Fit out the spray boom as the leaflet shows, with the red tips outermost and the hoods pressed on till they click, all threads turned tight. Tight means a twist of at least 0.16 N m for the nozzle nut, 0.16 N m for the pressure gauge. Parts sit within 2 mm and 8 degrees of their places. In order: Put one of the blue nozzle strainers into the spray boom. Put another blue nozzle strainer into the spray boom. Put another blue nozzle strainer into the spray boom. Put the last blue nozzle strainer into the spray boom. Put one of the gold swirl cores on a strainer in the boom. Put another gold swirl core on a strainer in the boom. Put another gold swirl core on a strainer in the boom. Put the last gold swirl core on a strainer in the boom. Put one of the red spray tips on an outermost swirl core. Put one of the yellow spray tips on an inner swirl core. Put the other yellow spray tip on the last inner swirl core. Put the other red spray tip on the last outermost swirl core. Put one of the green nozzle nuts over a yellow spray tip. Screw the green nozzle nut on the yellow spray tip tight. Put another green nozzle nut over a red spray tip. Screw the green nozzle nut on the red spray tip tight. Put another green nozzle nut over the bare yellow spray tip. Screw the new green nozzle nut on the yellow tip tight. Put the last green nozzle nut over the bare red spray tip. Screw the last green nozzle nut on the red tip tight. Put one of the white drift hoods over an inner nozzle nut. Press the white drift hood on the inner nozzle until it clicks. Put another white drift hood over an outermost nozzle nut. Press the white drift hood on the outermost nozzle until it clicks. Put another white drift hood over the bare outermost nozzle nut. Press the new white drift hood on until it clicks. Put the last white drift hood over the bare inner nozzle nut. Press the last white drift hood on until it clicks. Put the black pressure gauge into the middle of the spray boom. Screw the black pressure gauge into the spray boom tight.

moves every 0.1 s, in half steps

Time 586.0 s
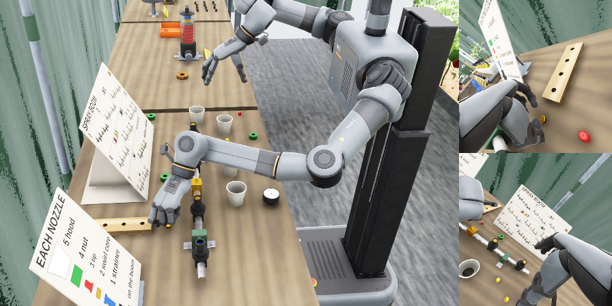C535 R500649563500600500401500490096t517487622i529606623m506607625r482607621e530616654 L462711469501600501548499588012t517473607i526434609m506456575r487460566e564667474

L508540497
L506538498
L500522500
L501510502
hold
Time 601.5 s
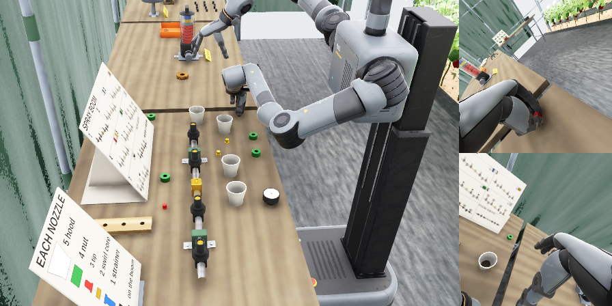C535 R484657632500600500401500515096t517487622i529606623m506607625r482607621e570614694 L515712626501600501485501401003t517463623i524442624m506446624r487460560e546668521

R485494501500492500500 L500488500r500499497
R468490500500484500500 L499472496
R454492501500478500500 L489454485
R446496502500472500500 L476442468r500499499
R442502503500470500500 L466438448
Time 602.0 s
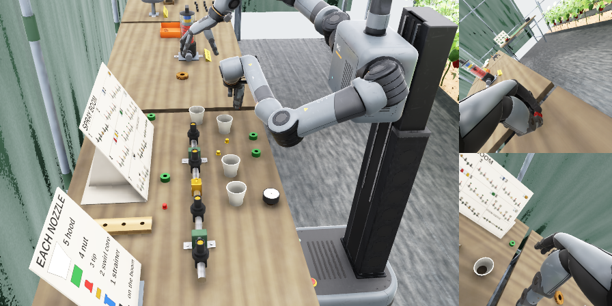C535 R473655632500600500400500495096t517487622i529606623m506607625r482607621e565617693 L511702621500600501485501401003t517463623i524442624m506447624r487458557e544665518

R444506502500472500500 L457442434500498500500
R455508498500478500500 L450448426t502491497i500506498m500503498r500499500
R470510500500484500500 L447454425t502490497m500504498
R485508501 L446458423499498498500i499507498
L448462421e495472461
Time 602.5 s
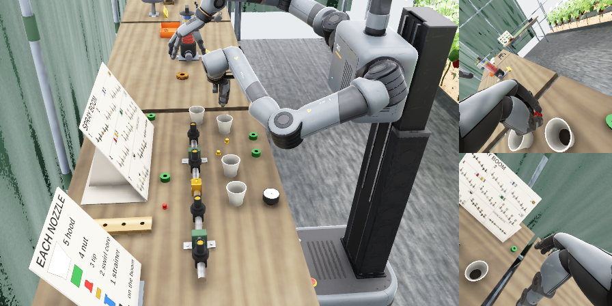C535 R464657633501600500402501480096t517487622i529606623m506607625r482607621e559621690 L497689601501600502487502401002t517463623i524442624m506447624r486457557e542659507

R502498499501500502500 L447464419498498501500
L445468419498498501500
L443470418500498500500
L443474418
L445480417500498500500
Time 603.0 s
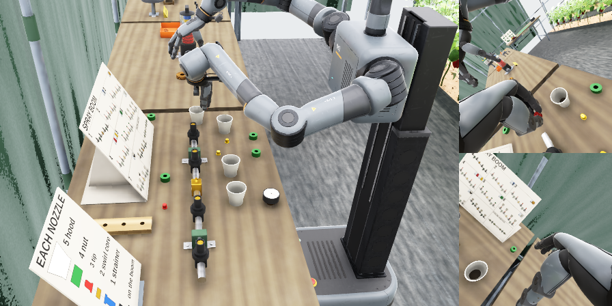C535 R464657633500600500402500480096t517487622i529606623m506607625r482607621e559621690 L481681578500600502488502401002t517463623i524442625m506447624r486457557e542652499

L448486422
L460496440500498500500
L474508460
L487512481
L496508495
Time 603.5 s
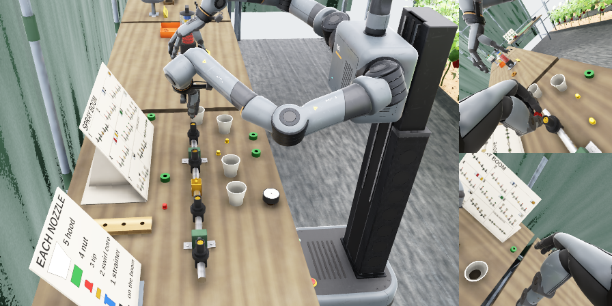C535 R465657632500600500402500480096t517487622i529606623m506607625r482607621e559621690 L473681566500600502489502401002t517463623i524442625m506447624r486457557e542650497

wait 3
R500500500
hold
hold
L499514503
L499528504
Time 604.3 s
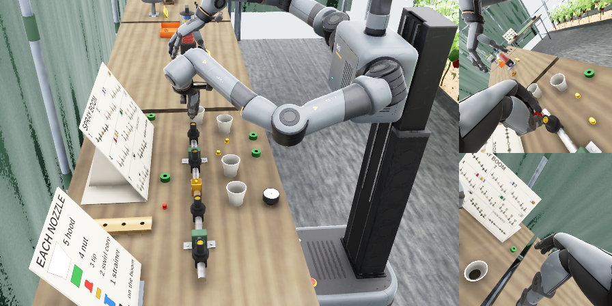C535 R465657633500600500402500480096t517487622i529606623m506607625r482607621e559621690 L473683567500600502490502401002t517463623i524442625m506447624r486457557e542651497

L501530502497500499500
L500522500
L500514500
L500508500
L500504500
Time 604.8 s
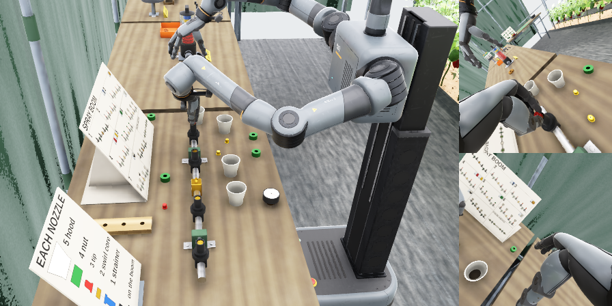C535 R465657633500600500402500480096t517487622i529606623m506607625r482607621e559621690 L473688567501600501490501401002t517463623i524442625m506447624r486457557e542653498

Lt501493498i500505498m500503499
Lt500498499i500502499m500501499
Lt500501500i500499500m500499500
Lt500501500i500499500m500498500
Lt500501500i500498500m500498500
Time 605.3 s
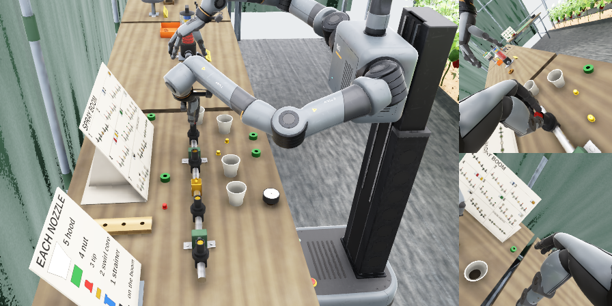C535 R465657633500600500402500480096t517487622i529606623m506607625r482607621e559621690 L473688567501600501490501401005t517465623i525441625m506446624r486457557e542653498

Lt500502500i500498500m500497500
Lt500506500i501494500m500492500r500501501
Lt500507500m500490500r500501505
Lt500505500r500503507
Li500499500r500502507
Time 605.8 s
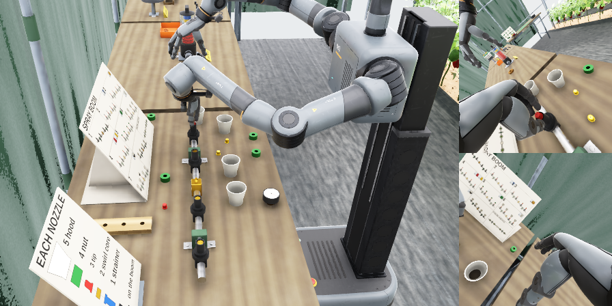C535 R465657633500600500402500480096t517487622i529606623m506607625r482607621e559621690 L473688567501600501490501401020t517471623i525435625m506436624r487459561e542653498

Lr500501505
hold
Lr500500502
hold
hold
L502488499t500503500i500497500m500498500
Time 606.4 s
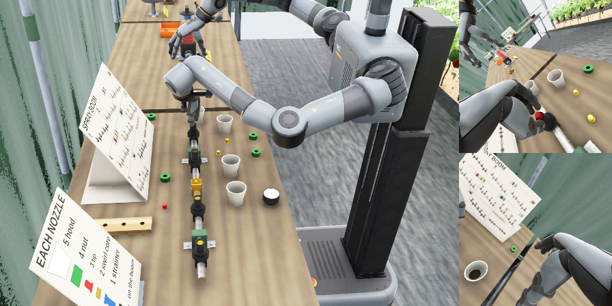C535 R465657633500600500402500480096t517487622i529606623m506607625r482607621e559621690 L473688567501600501490501401021t517472623i525434625m506434624r487460567e542653498

L502474499500498500500
L510472503500488500500i500498500
L519480506500476500500e514502466
L524496509502468499500
L526508508500464500500
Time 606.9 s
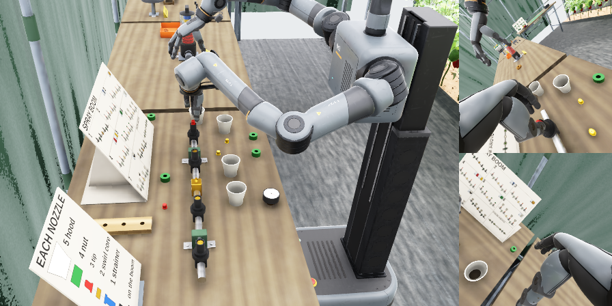C535 R465657633500600500402500480096t517487622i529606623m506607625r482607621e559621690 L477684569501600501509501400026t517475623i525432625m506432624r487460567e545653492

L528512507500462500500
L529514509501462502500
L529518511500464500500
L527518510500464500500
L526518508500464500500
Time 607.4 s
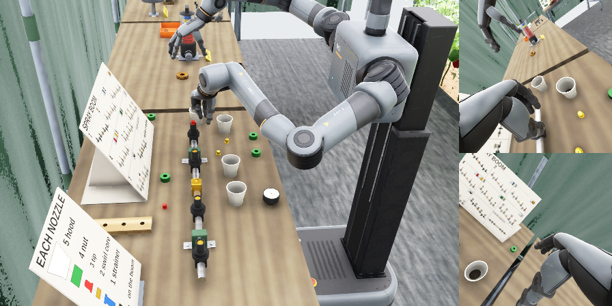C535 R465657633500600500402500480096t517487622i529606623m506607625r482607621e559621690 L485688571500600500543500410026t517475623i525432625m506432624r487460567e552659484

L529520509500464500500
L529520509500462500500
L529520509500462500500
L529522509500464500500
L529524509500464500500
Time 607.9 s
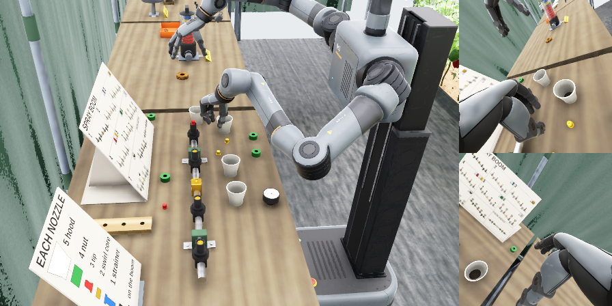C535 R465657633500600500402500480096t517487622i529606623m506607625r482607621e559621690 L493694573500600501572500430026t517475623i525432625m506432624r487460567e557666482

L527524510500462500500
L527522510500462500500
L529524511500464500500
L529526509500464500500
L526526508500468500500
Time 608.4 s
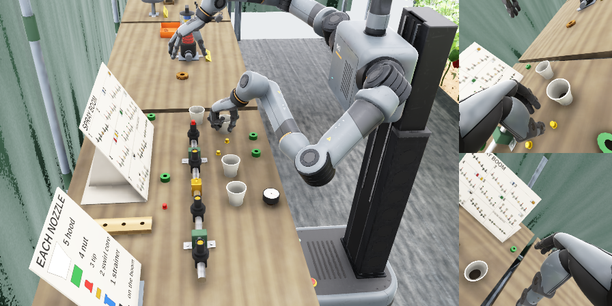C535 R465657633500600500402500480096t517487622i529606623m506607625r482607621e559621690 L500700576500600501592500460026t517475623i525432625m506432624r487460567e561674485

L522526507500472500500
L512518504500484500500
L504512501
hold
hold
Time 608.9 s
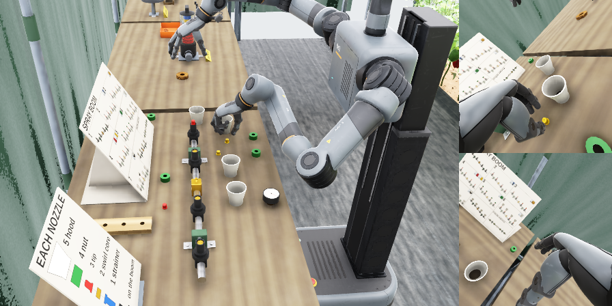C535 R465657633500600500402500480096t517487622i529606623m506607625r482607621e559621690 L502704577500600501595500469026t517475623i525432625m506432624r487460567e563678488

hold
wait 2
L500514500t500496500i500504500m500504500
L499530498i500502500m500501500
L499536498t500499500
L500532500t500499500i500501500m500501500
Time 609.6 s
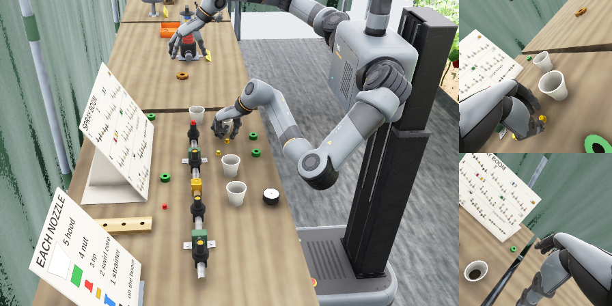C535 R465657633500600500402500480096t517487622i529606623m506607625r482607621e559621690 L502709577500600501595500469021t517472623i525434625m506434624r487460567e564679488

L502522499t501495499i500503499m500503499r500500499
L502512499t500501500i500501500m500499500r500499500
L500506500t500497500i500502500m500501500r500500499
Lt500501501i500500501m500500501r500500501
Lt500498500i500501500m500501500r500501500
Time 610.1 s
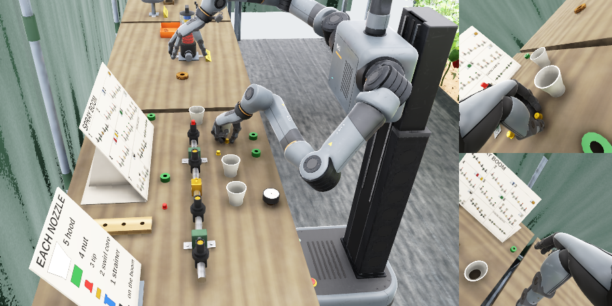C535 R465657633500600500402500480096t517487622i529606623m506607625r482607621e559621690 L502713577500600501595500469018t517470623i525436625m506436624r487460567e565680488

Lt500500501i500502500m500501500r500500501
Lt500496500i499506500m500505500
Lt500496500m500504500
Lt500495500i499505500m500504500
Lt500496500i499506500m500505500
Lt500501500i500501499
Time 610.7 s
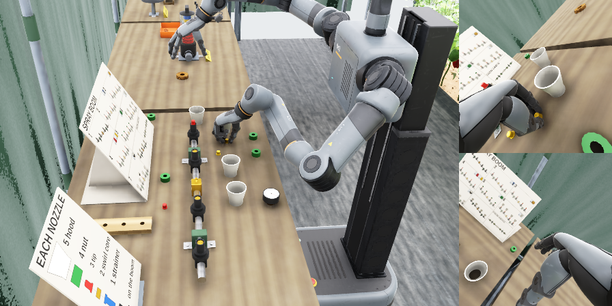C535 R465657633500600500402500480096t517487622i529606623m506607625r482607621e559621690 L502713577500600501595500469008t517466624i524442625m506441624r487460567e565680488

Li500501499m500505500
Lm500505500
Lm500505500
Lt500494499i500502500m500500499r500500499
Lt501490497i500504499m500501498r500500497
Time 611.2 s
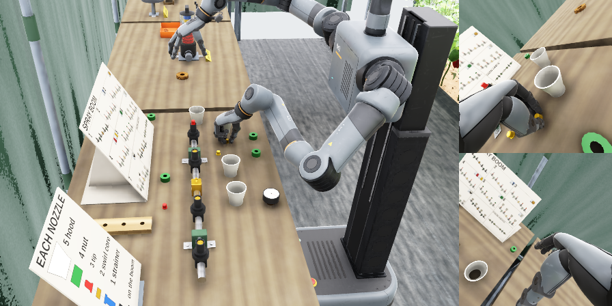C535 R465657633500600500402500480096t517487622i529606623m506607625r482607621e559621690 L502713577500600501595500469006t517467624i524443624m506447625r487460567e565680488

Lt500493498i500502499m500499499
Li500503499m500502499r500500497
Lt500494499i500504499m500503499r500500497
Lm500504498r500500497
Lt501493498i500505498r500500497
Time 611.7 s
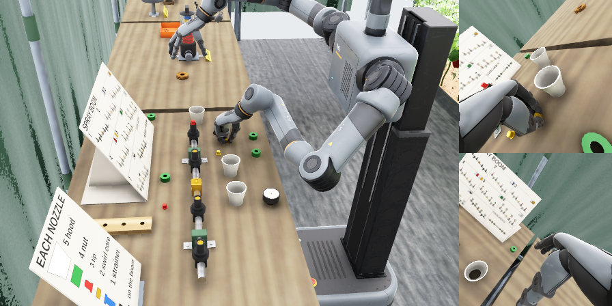C535 R465657633500600500402500480096t517487622i529606623m506607625r482607621e559621690 L502713577500600501595500469004t516465623i524443625m506445624r487460562e565680488

Lm500504498r500500497
L500498500
L500488500r500499497
L499474498
L494452487e484478491
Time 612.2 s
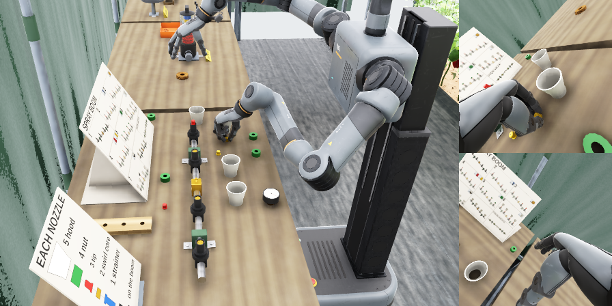C535 R464657633500600500402500480096t517487622i529606623m506607625r482607621e559621690 L502710576500600501595500469004t517465623i524444624m506445624r487459558e565680488

L487436473r500499499
L478430455
L469428441
L466434431499502498500
L462438426
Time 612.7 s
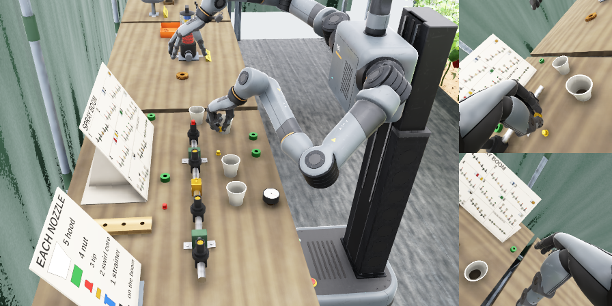C535 R465657633500600500402500480096t517487622i529606623m506607625r482607621e559622690 L496692563501600501595500468004t517465623i524444624m506445624r487458557e562671480

L461444422
L460450419t501491497i500505498m500505498r500499500
L459456417498502501500t501490497i500506498
L458462415t501489497
L458474415
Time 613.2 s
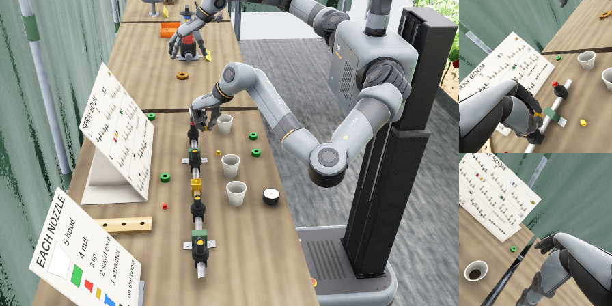C535 R465657633500600500402500480096t517487622i529606623m506607625r482607621e559622690 L484679541501600500594500467003t517464623i524444624m506446624r486457557e565663470

L460488419500502500500t501490497m500505497
L471510440i499507498
L485526467
L494522487
L499510498t501494498i500505498m500504498
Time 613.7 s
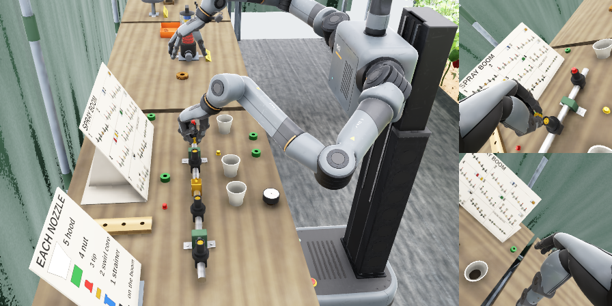C535 R464657632500600500402500480096t517487622i529606623m506607625r482607621e559622690 L478681528501600500594500466003t517464623i524444625m506446624r486457557e568661467

L501504502
hold
L500500500t501493498
hold
hold
L500514500
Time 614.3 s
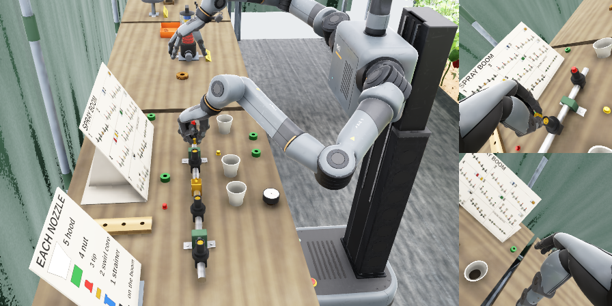C535 R465657633500600500402500480096t517487622i529606623m506607625r482607621e559622690 L478682528501600500594500466003t517465623i524444624m506446624r486457557e569662467

L500528500
L500530500
L499522498
L502516499
L500510500
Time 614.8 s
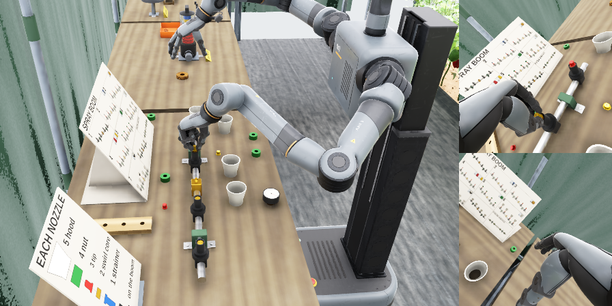C535 R464657633500600500402500480096t517487622i529606623m506607625r482607621e559622690 L478688528501600500594500466003t517465623i524444624m506446624r486457557e570664467

L500504500
Lt500494499i500503499m500502499
Lt500498500i500501500m500501500
Lt500501500i500499500m500499500
Li500499500m500499500
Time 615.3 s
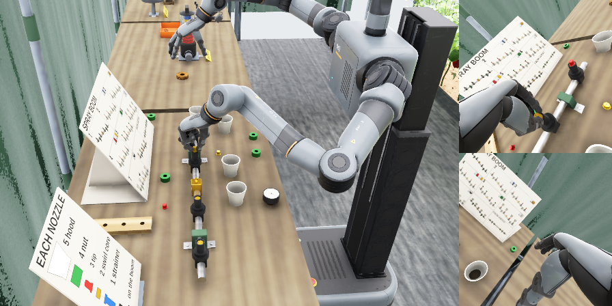C535 R465657633500600500402500480096t517487622i529606623m506607625r482607621e559622690 L478688528500600500594500466005t516466624i524443625m506445624r486457557e570664467

Lt500502500i500498500m500498500
Lt500503500i500498500m500497500
Lt500506500i501494500m500492500r500501501
Li501493500m500491500r500501505
Lt500503500r500503507
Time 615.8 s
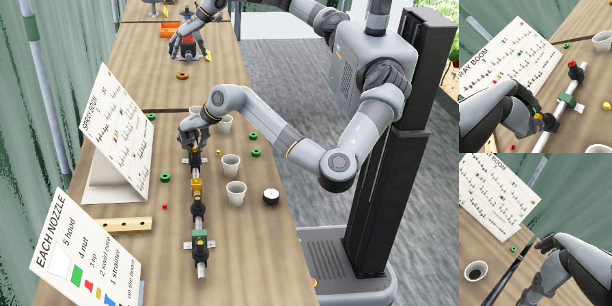C535 R465657633500600500402500480096t517487622i529606623m506607625r482607621e559622690 L478688528501600500594500466017t516471624i525437625m506438624r487458558e570664467

Lr500502507
Lr500501505
hold
hold
L500488500t501503500i500497500m500497500r500500501
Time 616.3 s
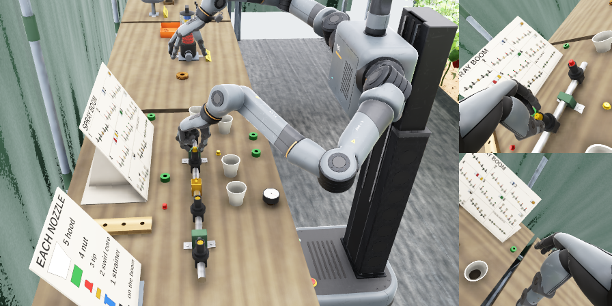C535 R465657633500600500402500480096t517487622i529606623m506607625r482607621e559622690 L478688528500600500594500466021t516472624i525434625m506435624r487460566e570664467

L501478504502502499500
L510474516503510501500t500502500i500498500e496484495
L519476530500520500500e493486498
L525484542500528500500e492494503
L527494550500532500500
